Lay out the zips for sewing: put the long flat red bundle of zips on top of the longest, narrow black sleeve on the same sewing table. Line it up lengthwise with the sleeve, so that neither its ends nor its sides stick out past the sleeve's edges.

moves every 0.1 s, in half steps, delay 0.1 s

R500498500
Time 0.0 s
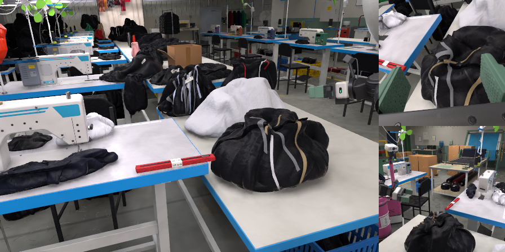C521 R612568497431523569572513568094e642562439

R484500498
R456500498500498497500
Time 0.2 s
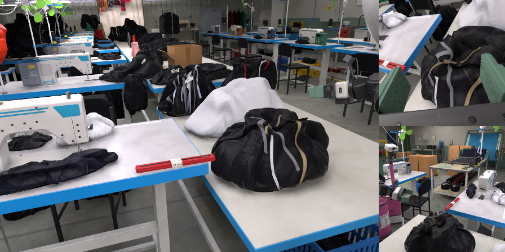C521 R611568497431523569572513568094e641562439

R426502497497492491500
R407506494497484486500
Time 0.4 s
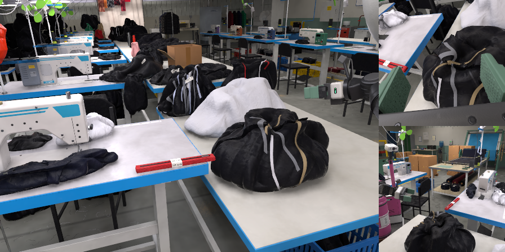C521 R603568496430525567571511570094e635561440

R397510492497478480500
R394512492496474476500
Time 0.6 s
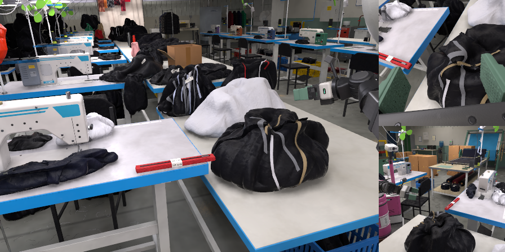C521 R592569495427531561566507575094e627560441

R397514492496474473500
R400516492496474473494
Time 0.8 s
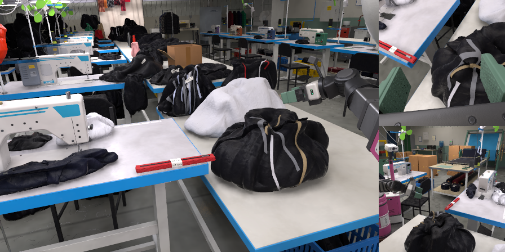C521 R579572494425541552557501582094e618558444

R400518492496474473500
R400522492495472474489
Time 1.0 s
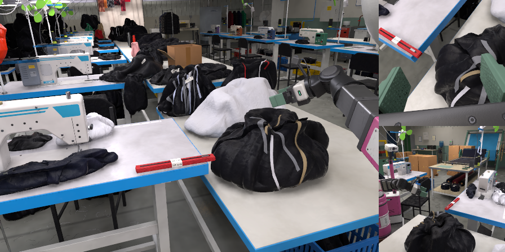C521 R568574493425549544549497587083e609556447

R401524491495472474500
R402526492495474474496
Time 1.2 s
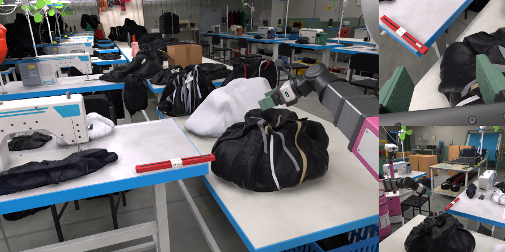C521 R560576493425555538542495591083e600555451

R404526493495474474500
R405528492495474474496
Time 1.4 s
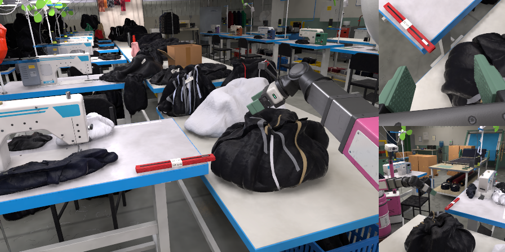C521 R547580492429564528530493595075e590555454

R405530492496474473500
R407534491496474473496
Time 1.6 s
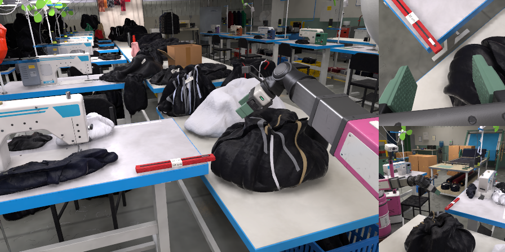C521 R539583491432570522523491597075e579554457

R408536492495474474500
R410536494496472476495
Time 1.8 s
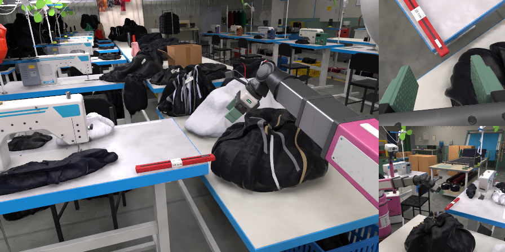C521 R529587490438577515513491599071e568555460

R412538494496472476500
R414542492495474474500
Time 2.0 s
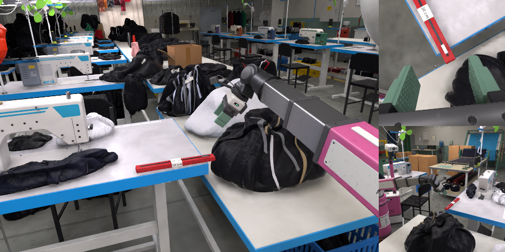C521 R519591489444582508502492600066e556556463

R414546492495474474500
R417548492496474473500
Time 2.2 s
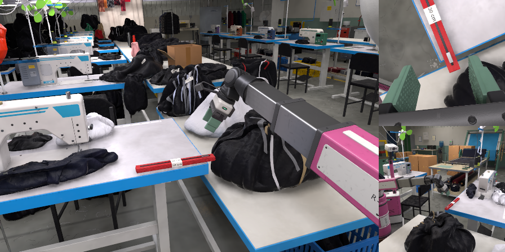C521 R510596489452587501492494599066e545558466

R419554492496476476500
R422558492496478479497
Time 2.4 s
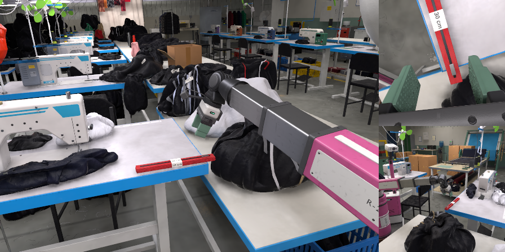C521 R501602488460592496482497598066e533562468

R431560492497484483497
R443558494499490490497
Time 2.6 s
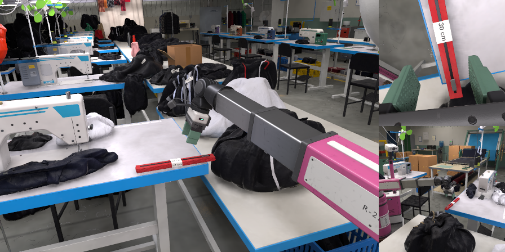C521 R493609487467594493476499597063e523567469

R462550495
R476540496
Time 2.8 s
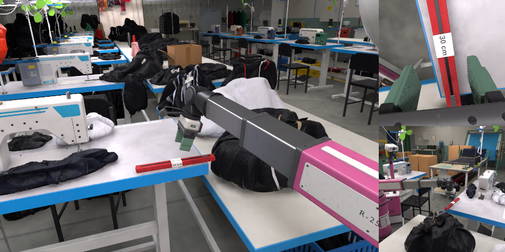C521 R489615486469595492474500597063e518572470

R489522497
R497508500
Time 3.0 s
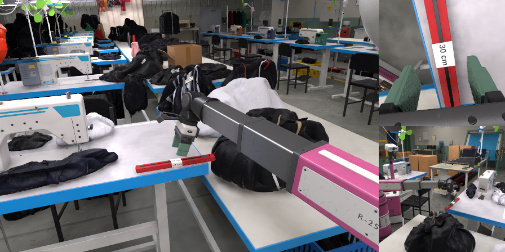C521 R487618486469595492474500597063e516574469

hold
hold
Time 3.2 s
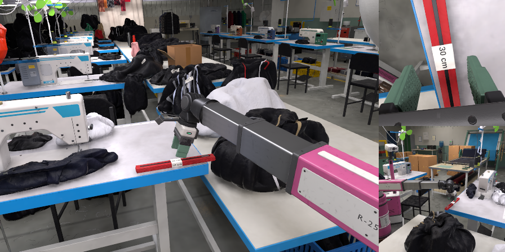C521 R487619486468594492474500597063e516575469

hold
R501496499
hold
R504494499
hold
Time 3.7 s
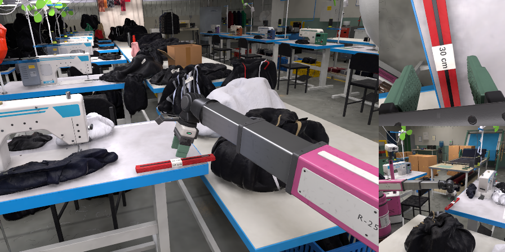C521 R487619486468594492474500597063e516574469

R503494500
hold
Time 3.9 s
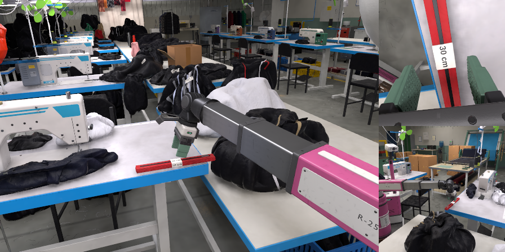C521 R487618486468594492474500597063e517574469

hold
R494514500
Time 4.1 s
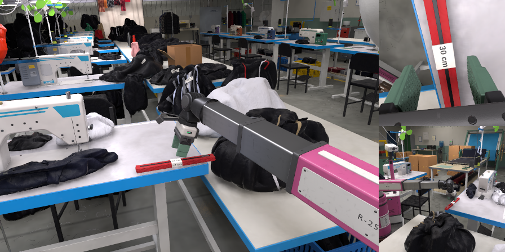C521 R487618486468594492474500597063e516574469

R489530500500500500493
R487536501
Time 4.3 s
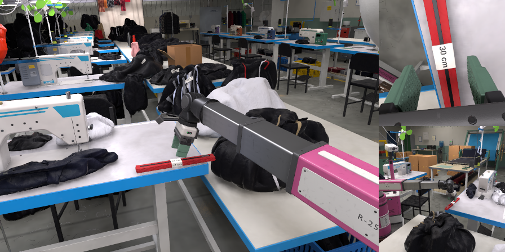C521 R486620486468595492474500597063e515577469

R489532500500500500489
R490528498
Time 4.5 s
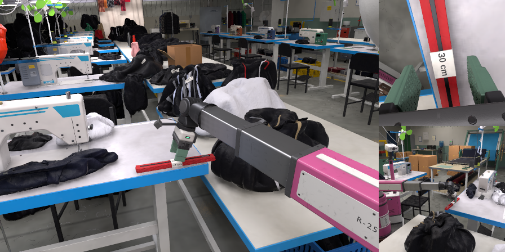C521 R485624486468595492474500597052e514580469

R493522499
R496512499
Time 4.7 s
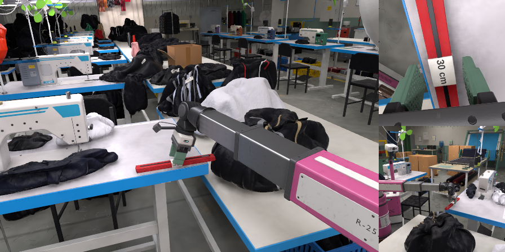C521 R484628486469595492474500597052e513583469

hold
hold
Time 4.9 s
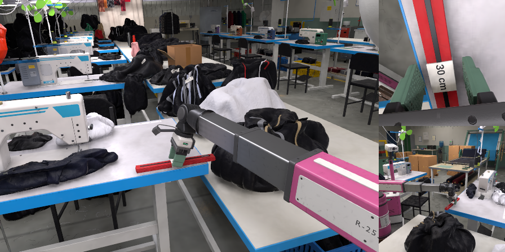C521 R483629486469595492474500597052e513584469

R501496501500500500460
R501496501500500500460
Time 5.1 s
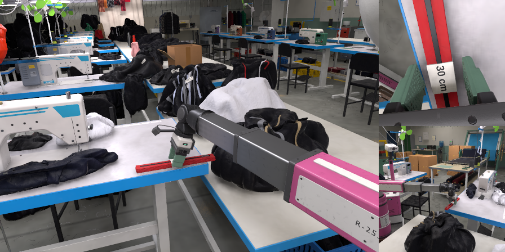C521 R483629486469595492474500597051e513584469

R503496500500500500460
R501496499500500500463
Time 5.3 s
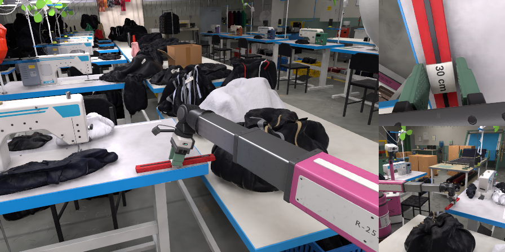C521 R483629486469595492474500597030e513584469

hold
hold
hold
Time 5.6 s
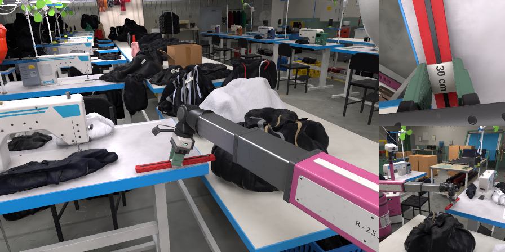C521 R483629486469595492474500597030e513584469

hold
R494472500
R483446500
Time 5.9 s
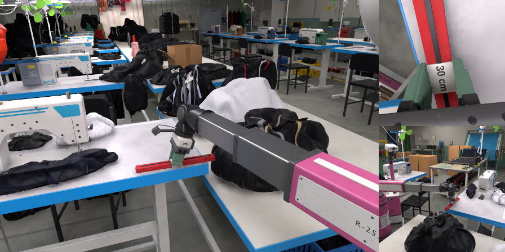C521 R482627486469595492474500597030e512582469

R459428498
R438424497
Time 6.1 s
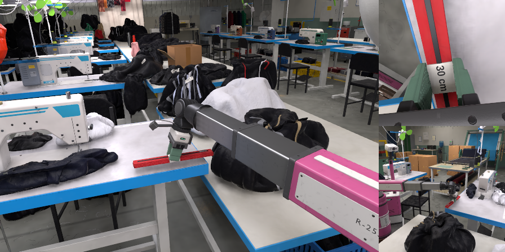C521 R479620485469595492474500597030e508576469

R419424498
R411432495
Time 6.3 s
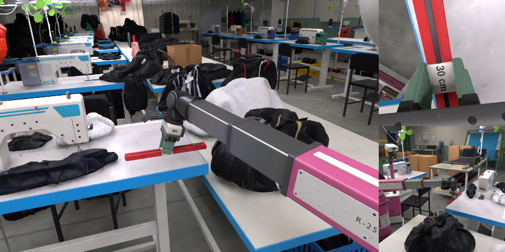C521 R468610485469595492474500597030e501569469

R407442494
R401452491
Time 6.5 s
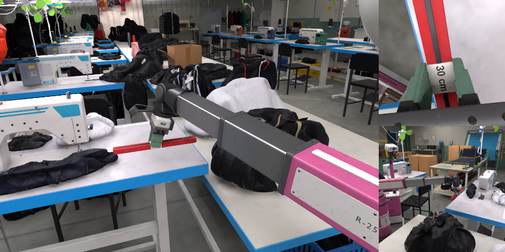C521 R460606484469595492474500597030e491563469

R397460489
R395466485499498501500
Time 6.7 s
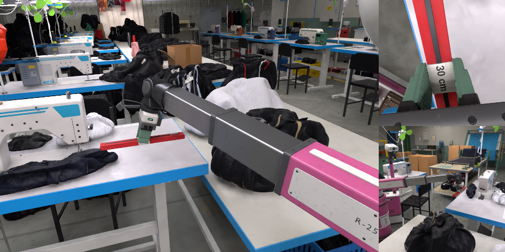C521 R449602483469595492474500597030e481559469

R396476482499492501500
R394482481500486500500
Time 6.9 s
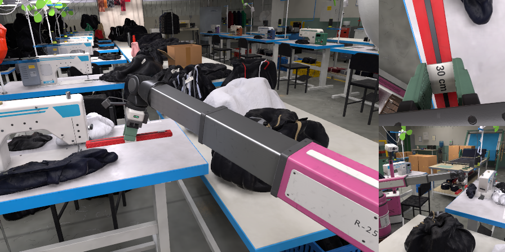C521 R438600481469595490472501596030e470557468

R393486479500482500500
R393490479500480503500
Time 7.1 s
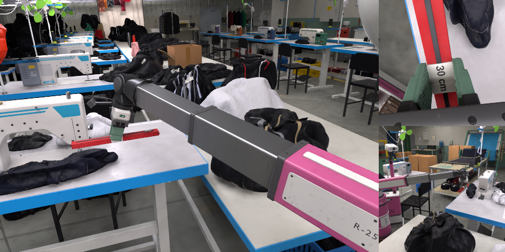C521 R426598479470595489466500594030e459556467

R393494479500480503500
R393496479500482500500
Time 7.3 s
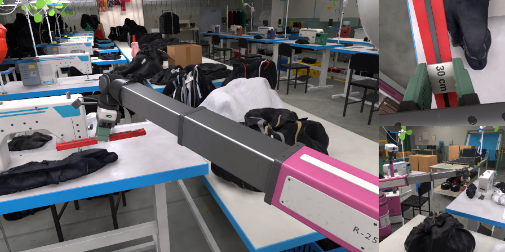C521 R412598476471595486457500590030e448556467

R394498481500490500500
R393502479499496501500
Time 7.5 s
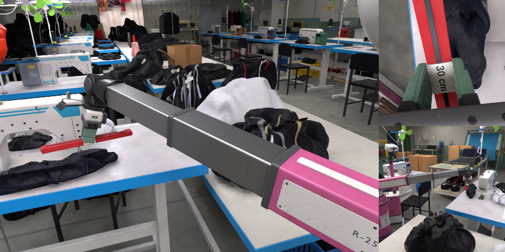C521 R403598474472595485455500589030e436556466

R394508481
R396514482
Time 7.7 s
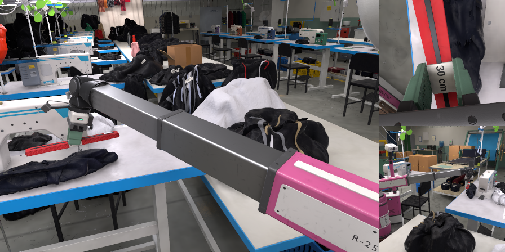C521 R389600472471595485454501589030e426557465

R408522486
R425530489
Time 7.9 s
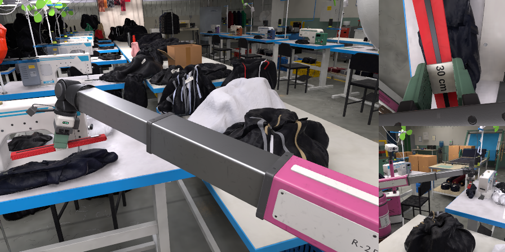C521 R381602470471595485454501589030e416559463

R453534493
R476532496
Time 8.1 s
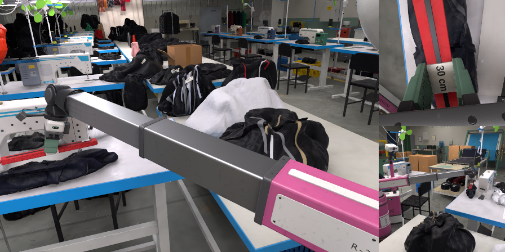C521 R375607470471595484454501589030e410563463

R494522500
R501514501
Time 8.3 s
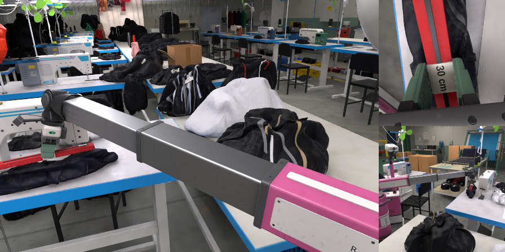C521 R374610469471594485454501589030e409566463

R503506500
hold
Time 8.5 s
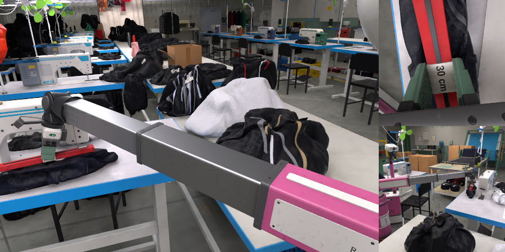C521 R374611469471594485454501589030e409567463

R503496500
hold
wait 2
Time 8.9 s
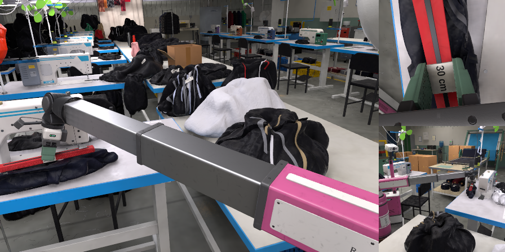C521 R374611469471594485454501589030e409567463

hold
hold
hold
R501496501500500500526
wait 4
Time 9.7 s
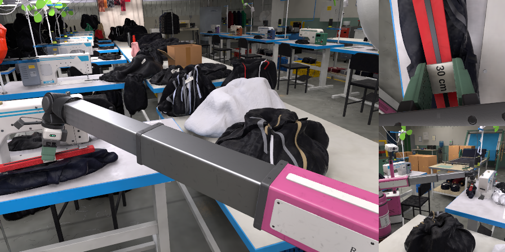C521 R374611470471594485454501589030e409567463

hold
R503496500
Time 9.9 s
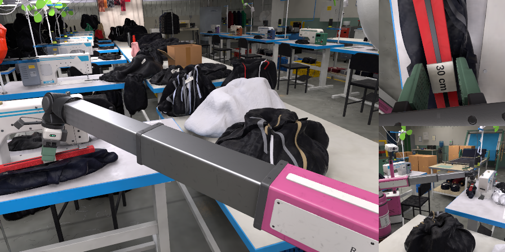C521 R374611470471594485454501589056e409567463

hold
R507480501500500500506
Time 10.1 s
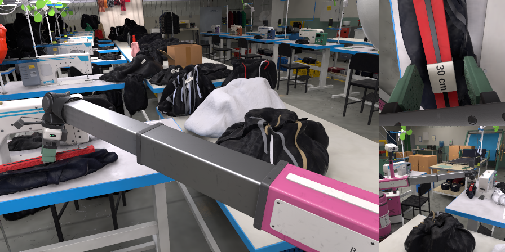C521 R374611470471594485454501589056e409567463

R513454504
R521430507500500500525
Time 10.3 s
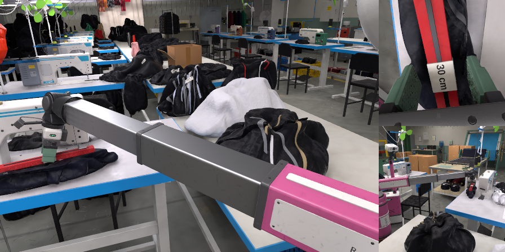C521 R375609470471595485454501589062e410563463

R532414510
R542414512500500500507
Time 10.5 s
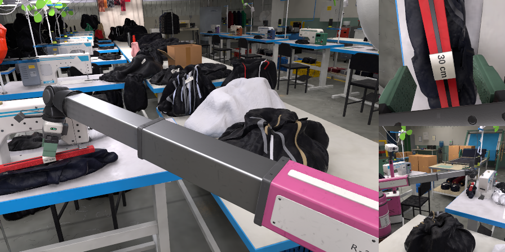C521 R377601471471595485454501589087e413556464

R545420512
R544434510
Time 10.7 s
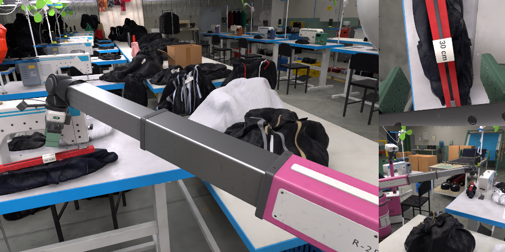C521 R382592472471595485454501589094e417548465

R539448512
R530466507
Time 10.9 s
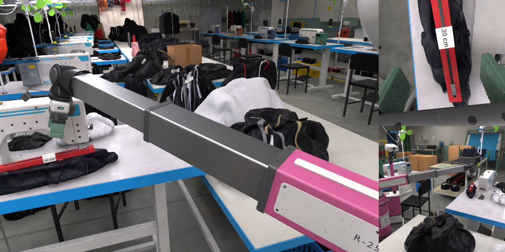C521 R386586473471595485454501589094e421543466

R514484503
hold
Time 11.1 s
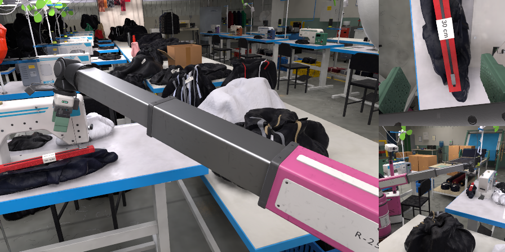C521 R389583474471595485454501589094e423542466

hold
hold
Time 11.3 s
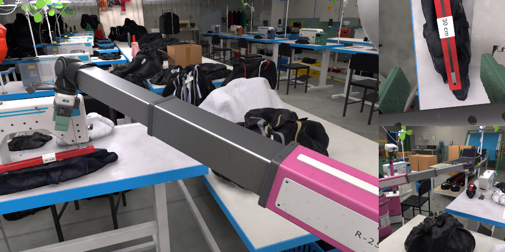C521 R389583474471595485454501589094e422542467

hold
hold
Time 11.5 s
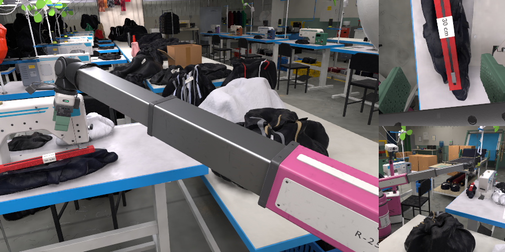C521 R389583474471595485454501589094e422542467

hold
hold
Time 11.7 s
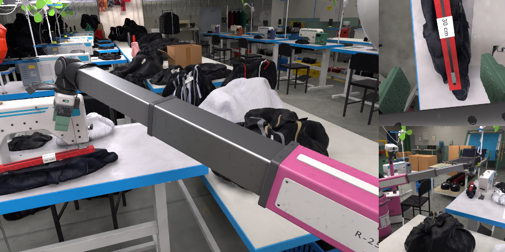C521 R388583474471595485454501589094e422542466

hold
hold
